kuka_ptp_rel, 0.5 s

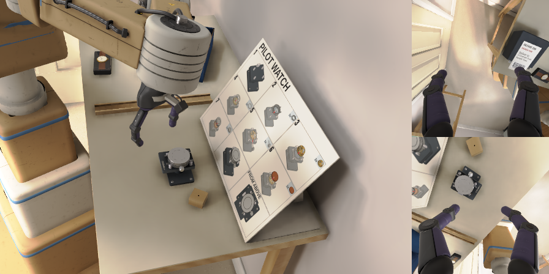R joints 90 77 -107 145 -80 -14 -32, 196 -381 1016, 0 0 -100, -99 -14 0, 80, tips 0 -48 146, 0 48 146. L joints 109 44 -125 70 -74 20 -155, 445 449 1084, 0 0 -100, 0 -100 0, 126, tips 0 75 146, 0 -74 147. Torso joints 657. Base. Camera -158 -962 1693, 46 53 -71, 80 -59 8

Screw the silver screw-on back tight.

END
